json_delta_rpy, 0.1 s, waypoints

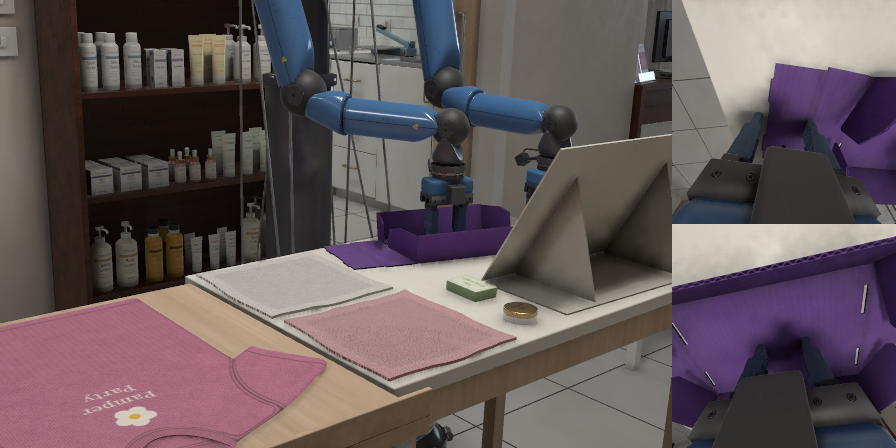R 422 19 801, 0 0 -100, -19 -98 0, 50. L 468 256 800, -1 -7 -100, -18 -98 7, 60. Base. Camera 1690 -1088 1272, -80 53 -26, 55 84 2

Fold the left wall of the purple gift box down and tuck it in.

{"right": {"position": {"x": 0.6, "y": 0.2, "z": -4.0}, "rotation": {"roll": 0.1, "pitch": -0.1, "yaw": 0.0}}, "left": {"position": {"x": 0.3, "y": 0.3, "z": -3.3}, "rotation": {"roll": 0.0, "pitch": -0.1, "yaw": 0.0}}, "base": {"forward": 0.4, "left": 0.3, "turn_left": 0.0}}
